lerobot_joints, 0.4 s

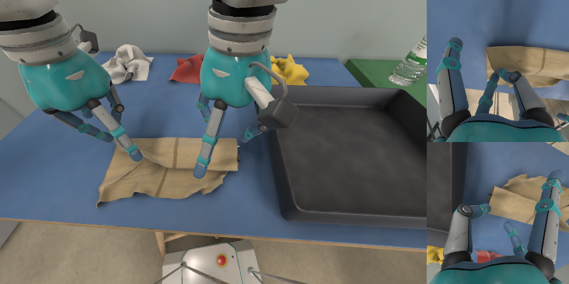R joints 79 31 -90 114 76 -76 48, 322 -64 85, -1 -1 -100, 61 79 -1, 36, tips 0 -25 123, 91 0 113, 0 25 123, -96 0 108. L joints 67 43 -80 115 -109 81 40, 356 134 75, 0 0 -100, 68 -73 0, 0, tips 0 7 125, 75 0 122, 0 -5 127, -75 0 122. Torso joints 491. Base. Head -9 52. Camera 151 -11 278, 61 -9 -79, -15 -99 0
{"right_j1.pos": 79.2, "right_j2.pos": 31.1, "right_j3.pos": -89.9, "right_j4.pos": 114.3, "right_j5.pos": 76.0, "right_j6.pos": -75.5, "right_j7.pos": 48.0, "right_grip.pos": 29, "right_thumb_x.pos": 0.0, "right_thumb_y.pos": -24.9, "right_thumb_z.pos": 123.2, "right_index_x.pos": 91.1, "right_index_y.pos": 0.0, "right_index_z.pos": 113.0, "right_middle_x.pos": 0.0, "right_middle_y.pos": 24.6, "right_middle_z.pos": 122.8, "right_ring_x.pos": -95.9, "right_ring_y.pos": 0.0, "right_ring_z.pos": 108.2, "left_j1.pos": 66.7, "left_j2.pos": 42.8, "left_j3.pos": -80.0, "left_j4.pos": 115.4, "left_j5.pos": -108.8, "left_j6.pos": 81.0, "left_j7.pos": 39.8, "left_grip.pos": 0, "left_thumb_x.pos": 0.0, "left_thumb_y.pos": 7.3, "left_thumb_z.pos": 125.4, "left_index_x.pos": 75.4, "left_index_y.pos": 0.0, "left_index_z.pos": 121.8, "left_middle_x.pos": 0.0, "left_middle_y.pos": -5.1, "left_middle_z.pos": 127.1, "left_ring_x.pos": -75.3, "left_ring_y.pos": 0.0, "left_ring_z.pos": 121.6, "t1.pos": 491.0, "forward.pos": 0.0, "left.pos": 0.0, "turn_left.pos": 0.0, "pan.pos": -8.6, "tilt.pos": 51.7}

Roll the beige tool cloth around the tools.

{"right_j1.pos": 79.8, "right_j2.pos": 32.2, "right_j3.pos": -89.8, "right_j4.pos": 113.8, "right_j5.pos": 77.1, "right_j6.pos": -75.1, "right_j7.pos": 41.3, "right_grip.pos": 29, "right_thumb_x.pos": 0.0, "right_thumb_y.pos": -25.4, "right_thumb_z.pos": 123.2, "right_index_x.pos": 94.2, "right_index_y.pos": 0.0, "right_index_z.pos": 109.9, "right_middle_x.pos": 0.0, "right_middle_y.pos": 24.5, "right_middle_z.pos": 122.8, "right_ring_x.pos": -95.7, "right_ring_y.pos": 0.0, "right_ring_z.pos": 108.6, "left_j1.pos": 67.3, "left_j2.pos": 42.7, "left_j3.pos": -79.6, "left_j4.pos": 114.5, "left_j5.pos": -108.1, "left_j6.pos": 81.0, "left_j7.pos": 37.8, "left_grip.pos": 0, "left_thumb_x.pos": 0.0, "left_thumb_y.pos": -12.6, "left_thumb_z.pos": 112.8, "left_index_x.pos": 75.1, "left_index_y.pos": 0.0, "left_index_z.pos": 121.4, "left_middle_x.pos": 0.0, "left_middle_y.pos": 22.4, "left_middle_z.pos": 109.2, "left_ring_x.pos": -75.4, "left_ring_y.pos": 0.0, "left_ring_z.pos": 121.5, "t1.pos": 491.0, "forward.pos": 0.1, "left.pos": 0.0, "turn_left.pos": 0.0, "pan.pos": -8.6, "tilt.pos": 51.7}
